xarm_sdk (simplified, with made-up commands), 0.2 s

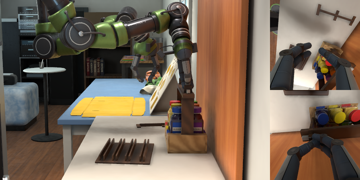R 616 -92 226, 15 0 -99, -1 100 0, 0, tips 0 4 140, 12 1 144, -12 2 144. L 478 136 220, 0 -1 -100, 96 28 0, 18, tips 0 18 145, 12 -17 147, -12 -17 146. Base. Camera 475 -1488 425, -2 99 -15, 100 2 0
right.set_servo_cartesian([616.2, -92.3, 226.4, 179.9, 8.8, -179.3])
right.set_gripper_position(0)
right.move_thumb(0.0, 4.3, 139.7)
right.move_index(11.5, 1.4, 143.5)
right.move_middle(-11.5, 1.7, 144.4)
left.set_servo_cartesian([478.1, 136.3, 220.5, 179.9, 0.3, 106.1])
left.set_gripper_position(120)
left.move_thumb(0.0, 17.8, 145.4)
left.move_index(11.5, -17.1, 146.8)
left.move_middle(-11.5, -17.1, 146.3)
base.move(0.0, 0.0, 0.0)

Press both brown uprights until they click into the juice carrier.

right.set_servo_cartesian([618.0, -93.7, 225.6, 180.0, 8.7, -179.3])
right.move_thumb(0.0, 21.4, 127.7)
right.move_index(11.5, -16.1, 134.1)
right.move_middle(-11.5, -17.3, 133.4)
left.set_servo_cartesian([480.2, 135.5, 219.9, 180.0, 0.3, 106.1])
left.set_gripper_position(122)
left.move_thumb(0.0, 17.7, 145.2)
left.move_index(11.5, -17.2, 146.7)
left.move_middle(-11.5, -16.3, 146.2)
